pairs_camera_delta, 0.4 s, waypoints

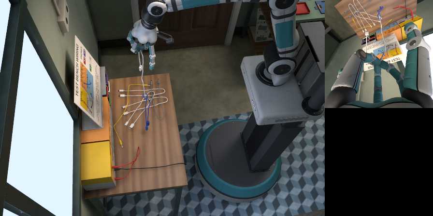R -96 -235 1276, -31 47 82, -90 14 -42, 0, tips 0 -7 133, 89 -29 145, 5 4 134, -6 2 134, -100 -32 140. Base. Camera 2360, 0 -50 -87

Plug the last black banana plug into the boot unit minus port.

position x=+0 y=+0 z=+0 grip=+1 thumb thumb_x=+0 thumb_y=+14 thumb_z=-13 index index_x=+0 index_y=+0 index_z=+0 middle middle_x=-9 middle_y=-11 middle_z=-12 ring ring_x=+11 ring_y=-10 ring_z=-11 little little_x=-1 little_y=+0 little_z=+0 | base forward=+0 left=+0 turn_left=+0.0
